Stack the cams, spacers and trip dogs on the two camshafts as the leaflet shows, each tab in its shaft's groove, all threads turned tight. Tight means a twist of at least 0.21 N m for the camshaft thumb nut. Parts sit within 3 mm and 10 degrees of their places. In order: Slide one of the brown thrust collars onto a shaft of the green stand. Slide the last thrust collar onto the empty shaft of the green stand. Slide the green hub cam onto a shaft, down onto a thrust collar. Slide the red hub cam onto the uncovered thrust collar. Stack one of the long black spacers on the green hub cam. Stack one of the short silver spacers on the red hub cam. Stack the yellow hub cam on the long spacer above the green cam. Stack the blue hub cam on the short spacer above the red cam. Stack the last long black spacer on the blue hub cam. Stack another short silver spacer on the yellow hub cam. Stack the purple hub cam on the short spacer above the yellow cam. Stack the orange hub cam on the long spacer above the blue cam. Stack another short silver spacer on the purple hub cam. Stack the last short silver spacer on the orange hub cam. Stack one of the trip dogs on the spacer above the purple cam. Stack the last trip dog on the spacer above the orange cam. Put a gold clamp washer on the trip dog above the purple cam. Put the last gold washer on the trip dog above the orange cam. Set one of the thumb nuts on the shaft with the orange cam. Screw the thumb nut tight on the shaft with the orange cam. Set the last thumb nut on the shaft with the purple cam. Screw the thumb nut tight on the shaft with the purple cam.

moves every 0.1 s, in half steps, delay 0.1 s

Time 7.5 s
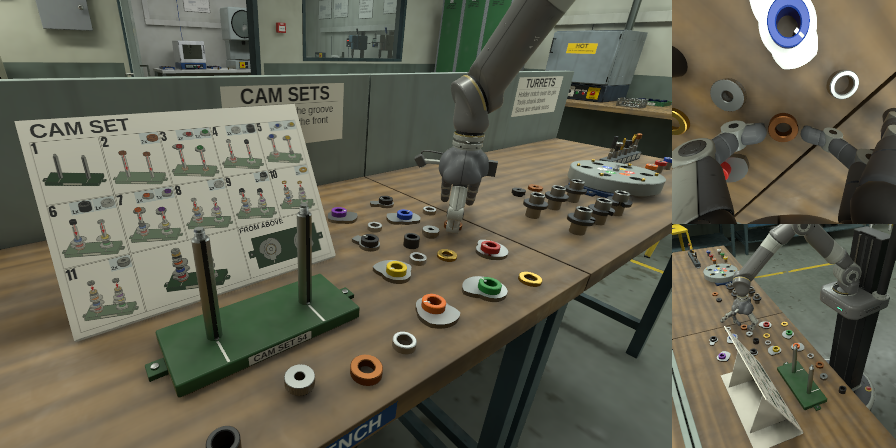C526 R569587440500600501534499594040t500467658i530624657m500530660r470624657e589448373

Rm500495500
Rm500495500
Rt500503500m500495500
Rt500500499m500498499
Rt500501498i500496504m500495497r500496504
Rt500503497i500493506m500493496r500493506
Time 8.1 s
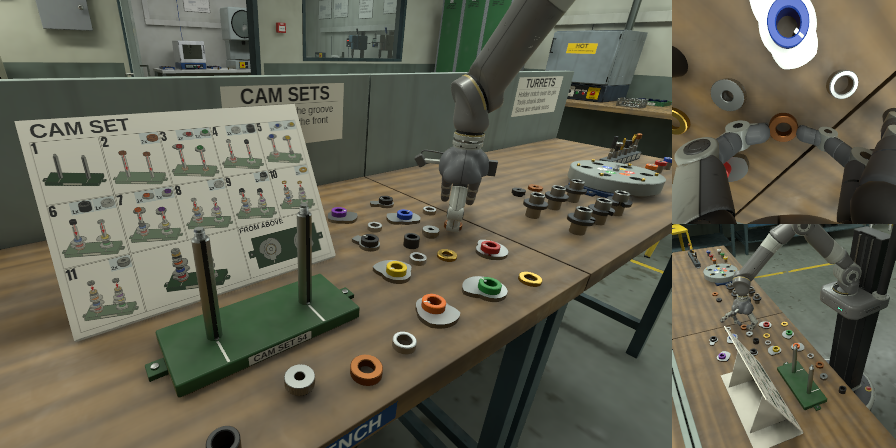C526 R569587440500600501534499594032t500470658i530624658m500525660r470624658e589448373

Rt500504498i500493506r500493506
Rt500506498i500492506m500492497r500492506
Ri500492506r500492506
Ri500492506r500492506
Ri500492505r500492505
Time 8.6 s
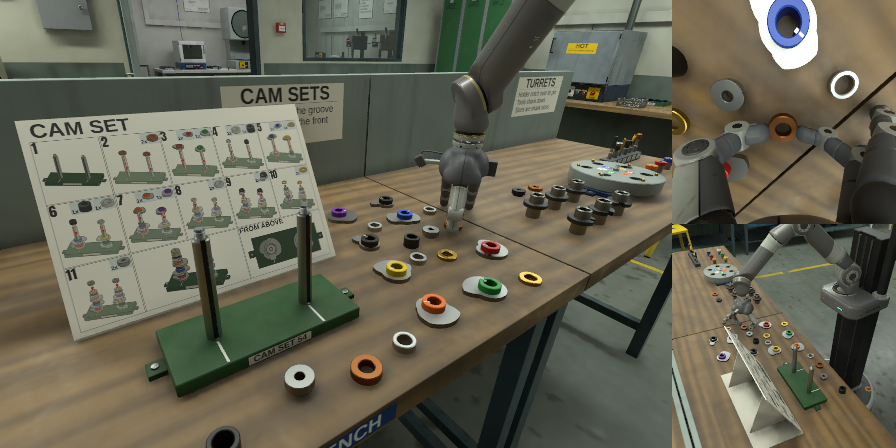C526 R569587440500600501534499594032t500470658i530612667m500525660r470612667e589448373

R500488500i500492505r500492505
R499472498i500492504r500492504
R488450487i500493504r500493504
R470430469i500494503r500494503
R448422451500504500500i500494503r500494503
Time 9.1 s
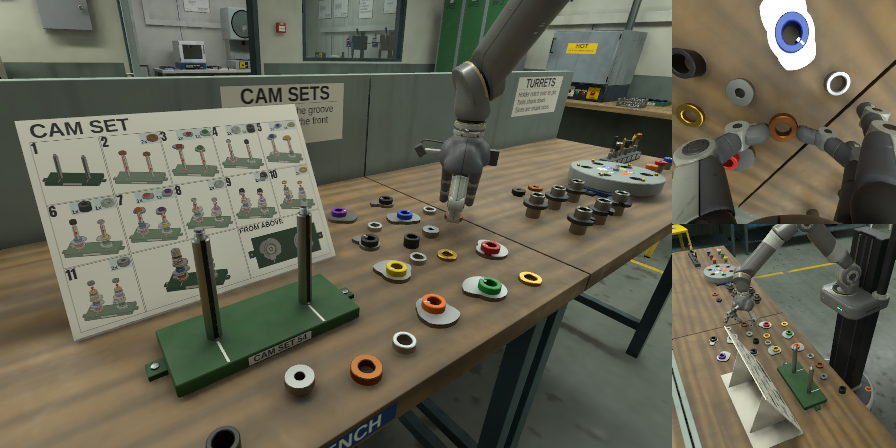C526 R566577437500600502534498594032t500470658i530600674m500525660r470600674e590442366

R434428436499508498500
R425440428499510498500
R421448423498512501500i500497501r500497501
R419450422498512501500
R419450422498514499500
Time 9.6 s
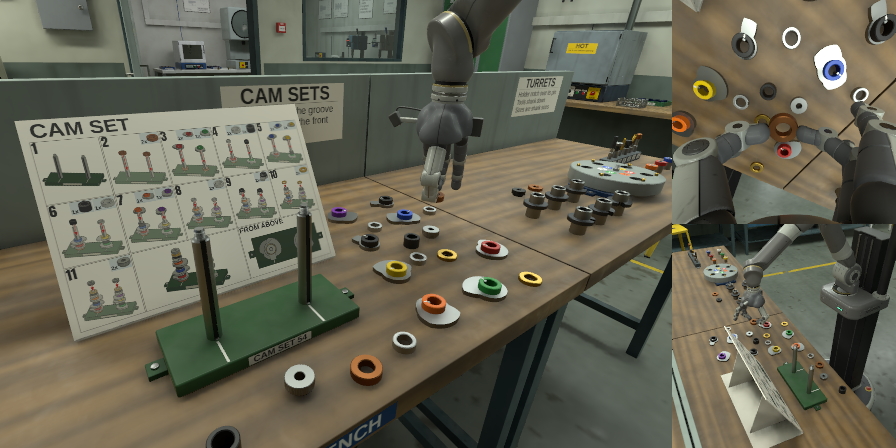C526 R546560417500600502543498590032t500470658i530594676m500525660r470594676e587433348

R419452422498514499500
R419452423500514500500
R419452423500516500500
R419452422498516501500
R419452422498516501500
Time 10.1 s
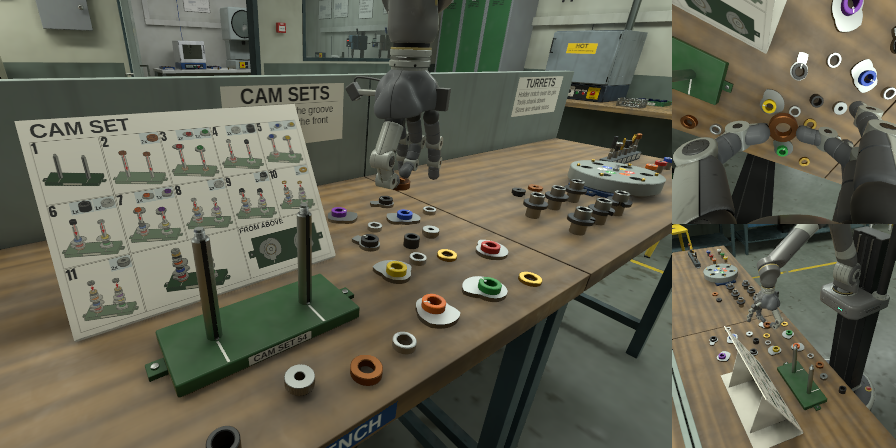C526 R521546393501600501558498582032t500470658i530594677m500525660r470594677e584429335

R421452423500514500500
R421452421500512500500
R419452422498512501500
R420454425498512501500
R425460428500510500500
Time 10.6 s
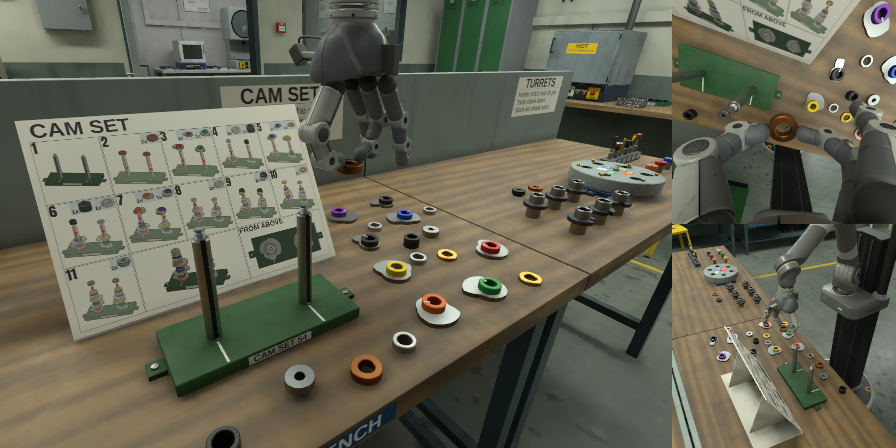C526 R501533373501600501567498574032t500470658i530594676m500525660r470594677e580429327

R438472439
R456488457498502501500
R475500478
hold
hold
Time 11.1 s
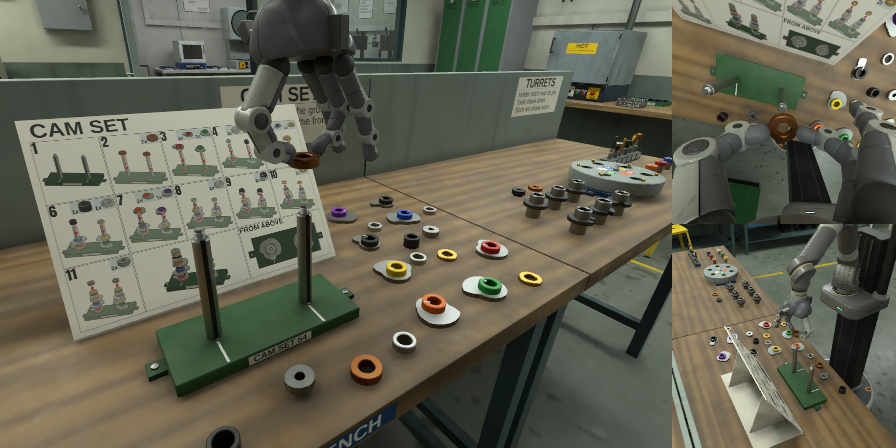C526 R490530363502600501569498572032t500470658i530594676m500525660r470594677e575430325

R502498501501500502500
hold
R500504500e502502508
R500524500502500499500
R502544499501500498500
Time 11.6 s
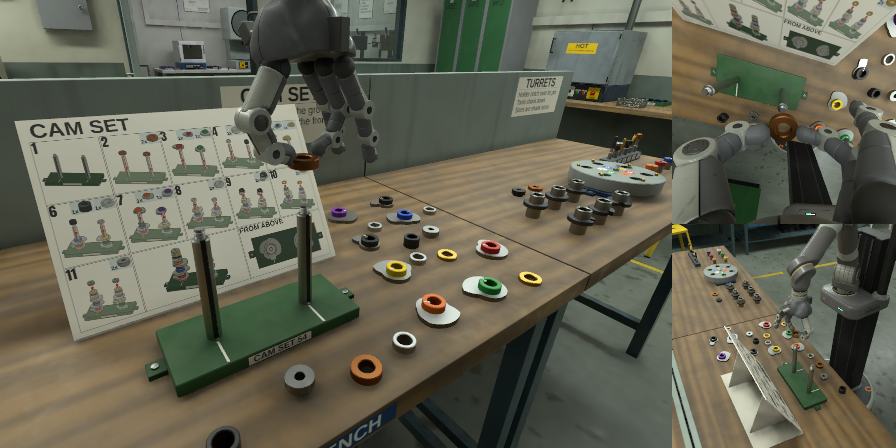C526 R491532363501600502569498572032t500470658i530594676m500525660r470594677e576431326

R499548498
R499544498
R502532499
R502522499
R500518500
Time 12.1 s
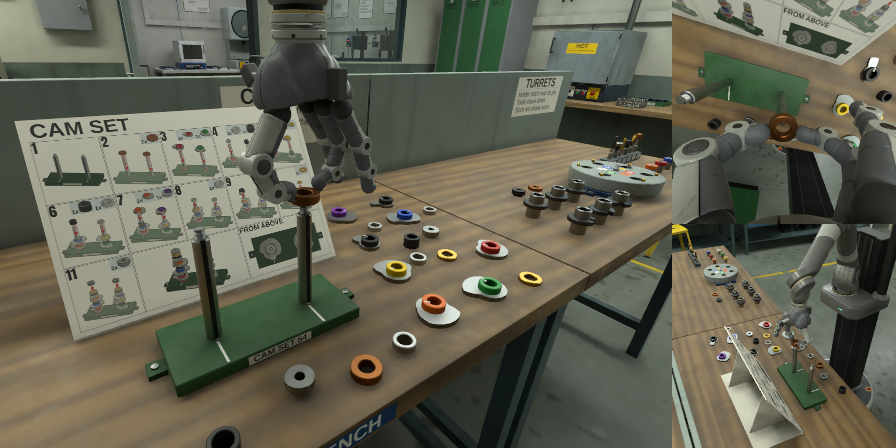C526 R491543363502600502569497572032t500470658i530594676m500525660r470594677e572433327

R500516500
R500514500
R500514500
R500516500
R500520500
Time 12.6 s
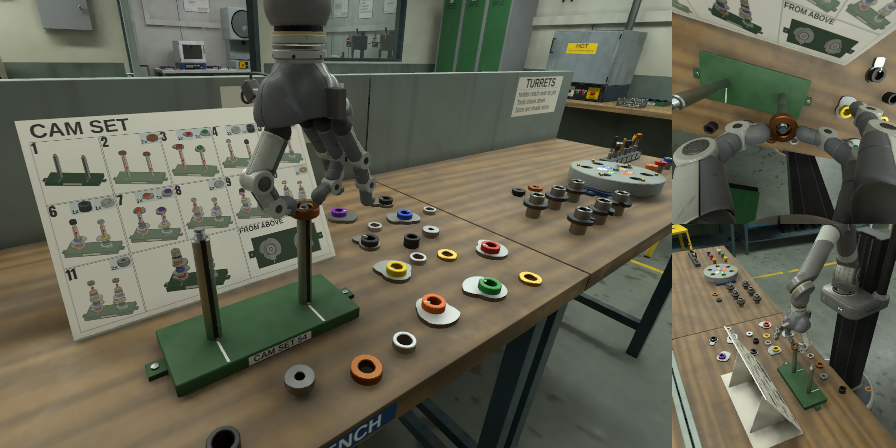C526 R490548363502600502569497572032t500470658i530594676m500525660r470594677e570434327

R501524502497500497500
R501530502491500490500
R499538502483500484500
R499544502477500479500
R499546502477500478500
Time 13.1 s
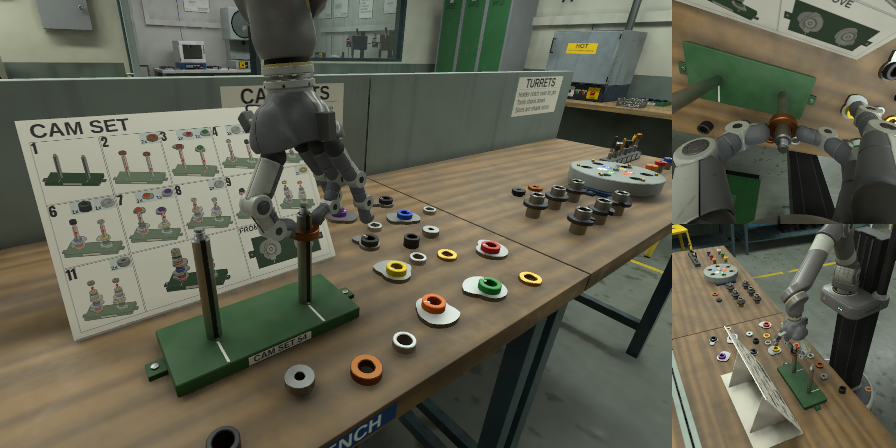C526 R490557363514599490569498573032t500470658i530594676m500525660r470594677e560442334

R499546502476500476500
R499546502476500476500
R499548502479500477500
R499556502485500484500
R500562500490500488500
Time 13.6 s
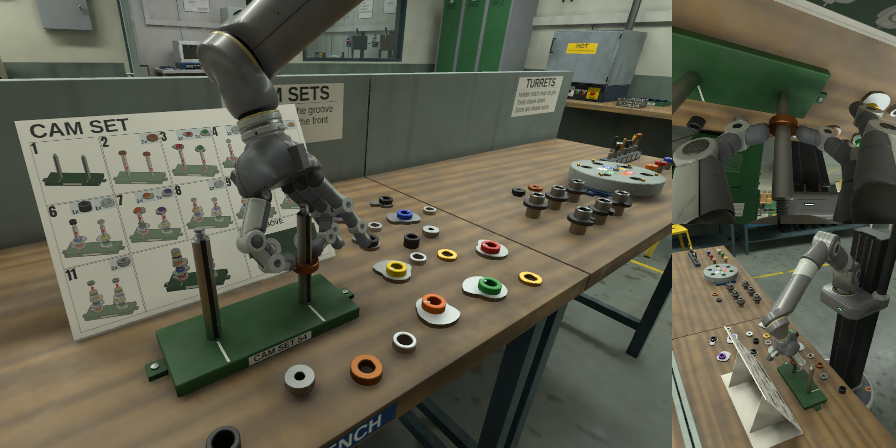C526 R490571363534590472568497573032t500470658i530594676m500525660r470594677e545462344

R500554500
R500542500
R502528499
R502518501
R500510500
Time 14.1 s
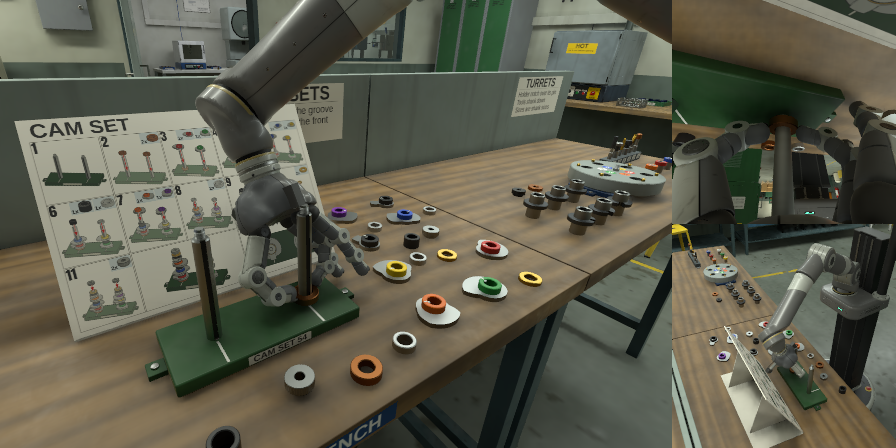C526 R490582363536588470568497573032t500470658i530594676m500525660r470594677e541470346

R500504500
hold
hold
R500500500t500504499m500494498
Rt500501500m500498500
Rt500499500m500501500
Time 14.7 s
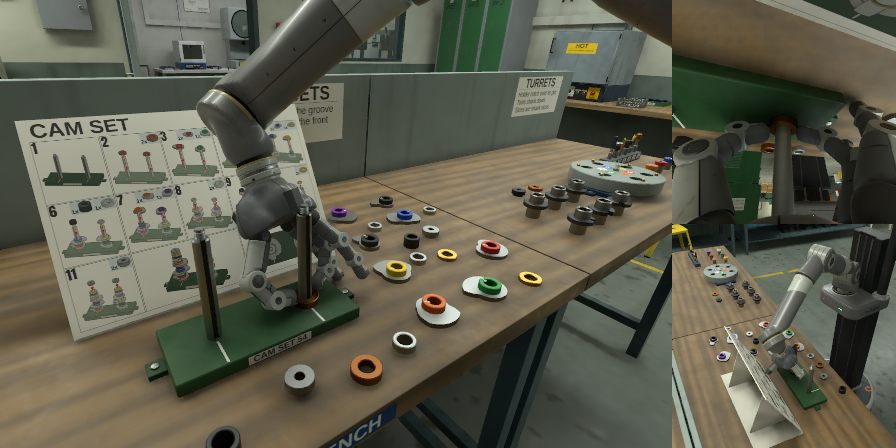C526 R490582363536588470568497573032t500470658i530594676m500525660r470594677e541470346

Rt500497500m500502500
R500498500t500496500m500504500
R500492500t500493501i500512494m500509500r500512494
R500476500t500494500i500517491r500517491
R502456499t500496500i500517490r500517490
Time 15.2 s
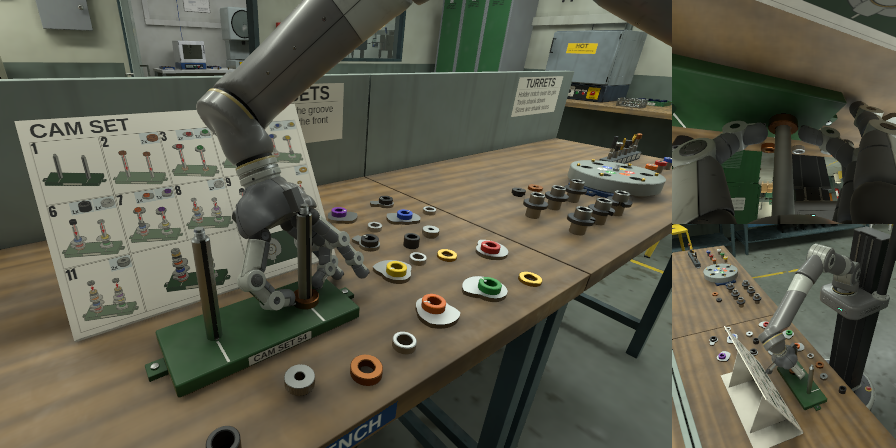C526 R490581363536588470568497573043t500466658i530600674m500531660r470600674e542469346

R504426499501500504500i500516489r500516489
R505406494507500508500i500514490r500514490
R513412482515500514500i500510492r500510492
R522428469518500520500i500506495r500506495
R531456456521500523500
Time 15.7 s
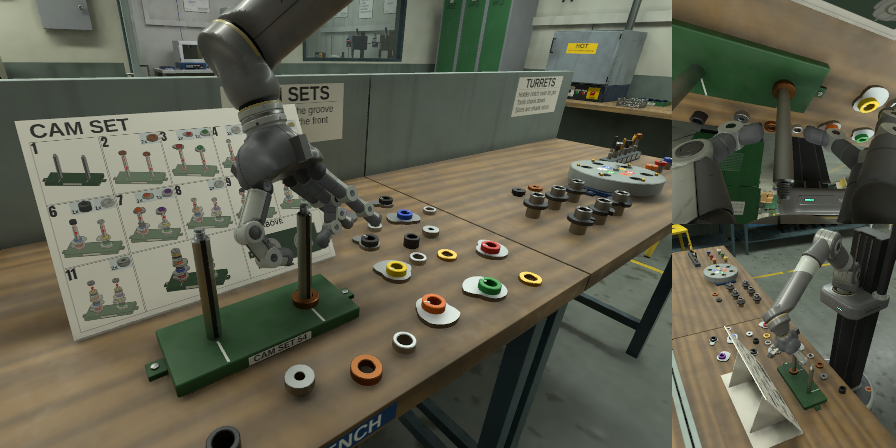C526 R492560360528593477568498573048t500463658i530622659m500535660r470622659e555448337

R541484447524500524500i500505496r500505496
R539504447521500521500
R531514456516500518500i500502498r500502498
R529526458513500517500
R537536448515500514500
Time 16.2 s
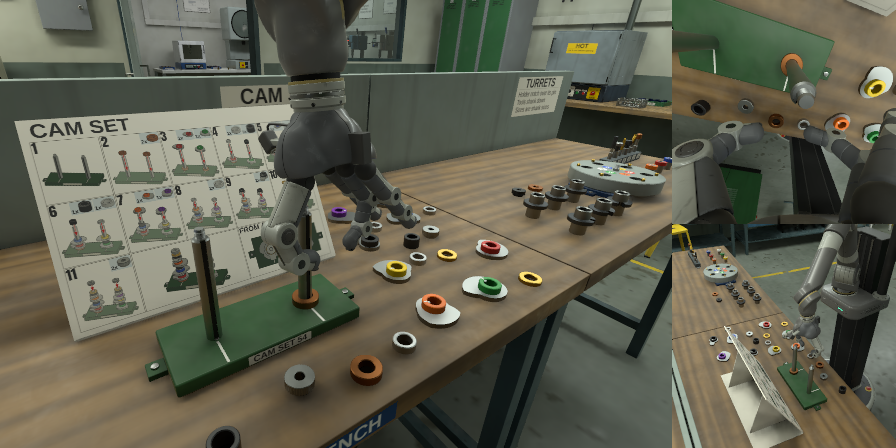C526 R501559348507600495569499572048t500463658i530625656m500535660r470625656e573432323

R543552440511500509500
R541570440
R529572458
R515558479500500500500e474514505
R506534492
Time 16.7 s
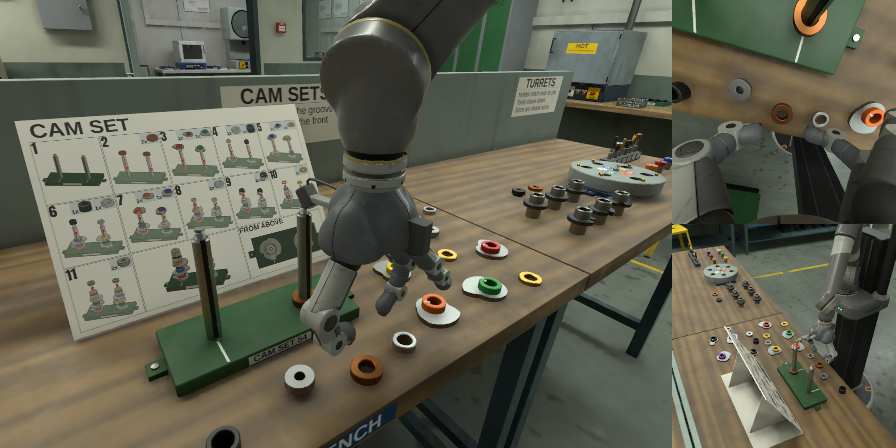C526 R511576334501600501569498572048t500463658i530625657m500535660r470625657e572432319

hold
hold
hold
hold
R501516502
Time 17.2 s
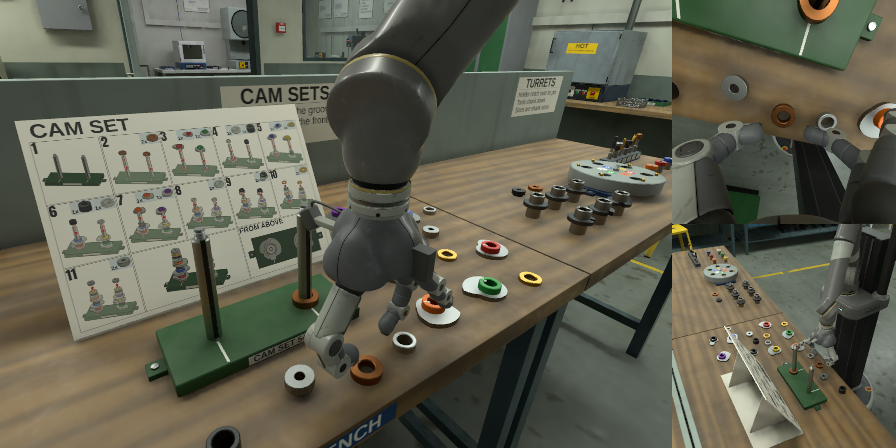C526 R511578334501600501569499572048t500463658i530625657m500535660r470625657e571432319

R501530502
R500536500
R500532500
R502522499
R500512500
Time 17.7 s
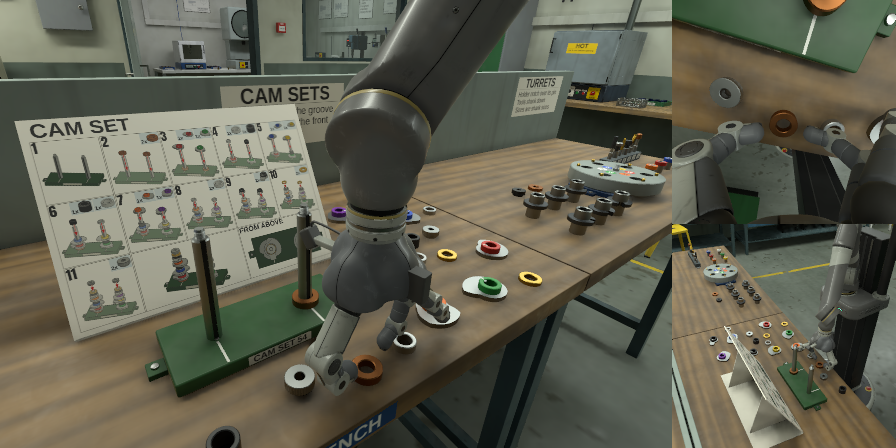C526 R511586334501600501569498572048t500463658i530625657m500535660r470625657e565436321

R500506500
hold
hold
Rt500504500m500496500
Rt500505500m500495500
Rt500504500
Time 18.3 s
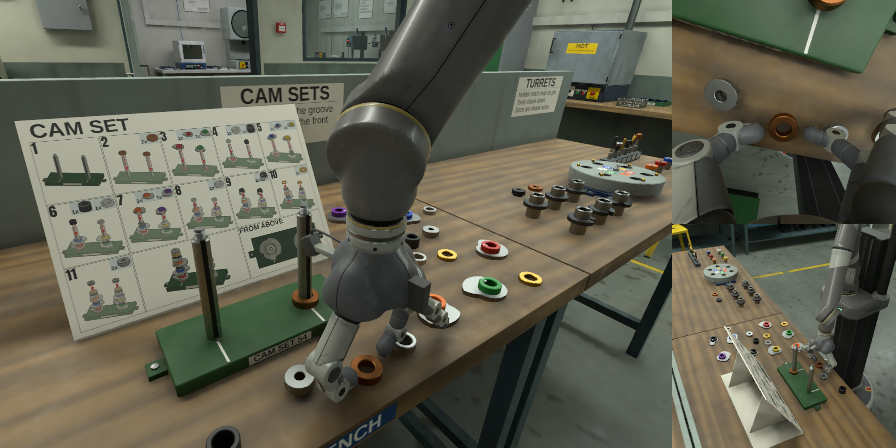C526 R511587334501600501569498572045t500464658i530625657m500533660r470625657e565436321

Rt500504500m500495500
Rt500506500m500495500
Rm500495500
Rt500504500m500495500
Rt500503500m500495500
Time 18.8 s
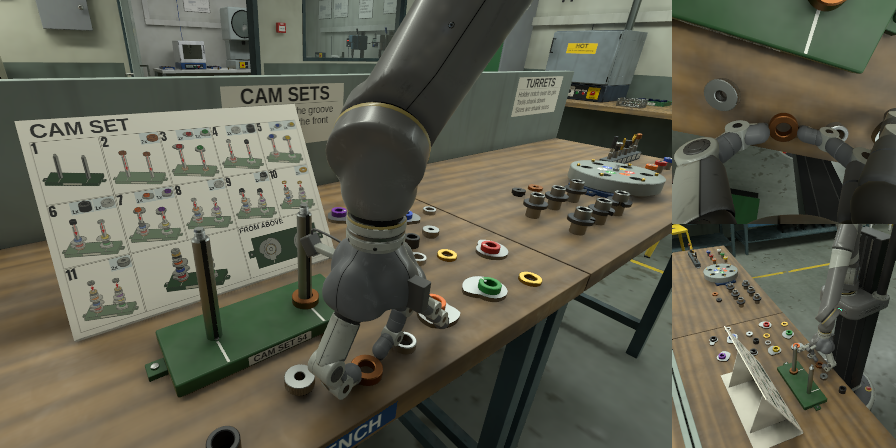C526 R511587334501600501569498572031t500471658i530625657m500526660r470625657e565436321

Rt500498499m500499499
Rt500500499i500497502m500496498r500497502
Rt500503498i500493506m500494497r500493506
Rt500504498i500493506m500493497r500493506
Ri500492506r500492506
